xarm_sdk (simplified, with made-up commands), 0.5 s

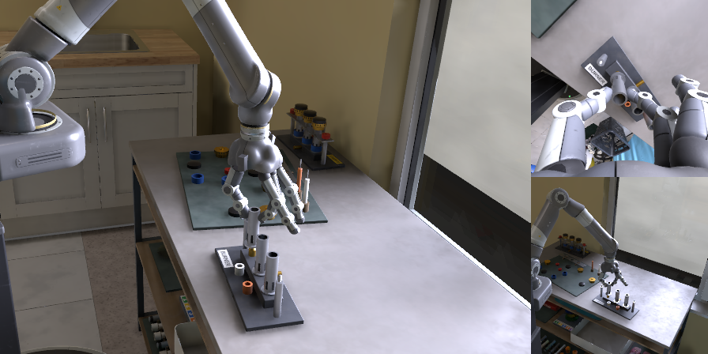R 420 -365 147, 3 -5 -100, 48 -88 5, 19, tips 0 -23 175, 30 95 176, 0 19 177, -30 106 172. Base. Camera -284 -1272 759, 57 71 -42, 80 -60 6
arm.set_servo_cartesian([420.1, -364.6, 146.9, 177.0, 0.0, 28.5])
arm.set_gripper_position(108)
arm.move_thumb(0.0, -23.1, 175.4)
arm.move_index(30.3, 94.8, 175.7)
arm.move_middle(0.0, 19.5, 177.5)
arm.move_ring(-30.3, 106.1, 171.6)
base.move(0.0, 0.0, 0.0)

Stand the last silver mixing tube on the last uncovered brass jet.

arm.set_servo_cartesian([419.8, -364.7, 134.9, 177.0, -0.1, 28.5])
arm.set_gripper_position(26)
arm.move_thumb(0.0, -9.8, 170.6)
arm.move_index(30.3, 94.9, 175.6)
arm.move_middle(0.0, -0.2, 169.6)
arm.move_ring(-30.3, 108.1, 170.6)
